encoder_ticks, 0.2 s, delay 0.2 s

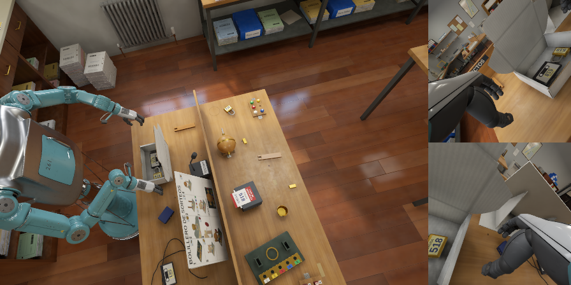R joints 21 17 -38 100 -8 -89 63, 469 -174 114, 0 1 -100, 89 -45 0, 77, tips 15 1 124, 22 93 125, 4 93 125. L joints 18 43 -31 117 30 -71 29, 437 231 168, 0 0 -100, -97 23 0, 45, tips 15 -17 124, 21 -77 125, 4 -77 125. Torso joints 490. Base. Camera 815 -608 1311, 3 46 -89, 97 -24 -10
2291,2237,1621,3186,1960,1037,2767,77,15,1,124,22,93,125,4,93,125,2257,2543,1693,3376,2386,1246,2379,45,15,-17,124,21,-77,125,4,-77,125,490,0,0,2048

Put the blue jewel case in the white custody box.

2283,2253,1680,3144,1947,1038,2813,77,15,1,124,22,93,125,4,93,125,2257,2543,1692,3377,2386,1245,2379,44,15,-17,125,21,-76,126,4,-77,125,490,0,0,2048
